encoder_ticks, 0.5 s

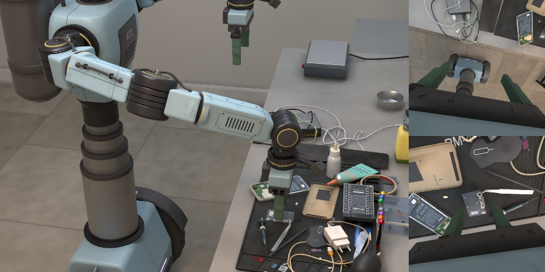R joints 96 35 -120 58 -71 71 18, 575 -340 36, -1 0 -100, 0 -100 0, 52. L joints 111 9 -86 82 -71 99 -104, 421 -18 285, 0 0 -100, 0 -100 0, 110. Torso joints 172. Camera 711 -1613 975, -21 84 -50, 97 23 -2
3139,2447,684,2707,1243,2856,2255,52,3305,2146,1067,2982,1245,3177,861,110,172

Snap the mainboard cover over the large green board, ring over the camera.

3121,2442,682,2710,1237,2837,2266,52,3306,2147,1067,2982,1245,3177,861,110,172
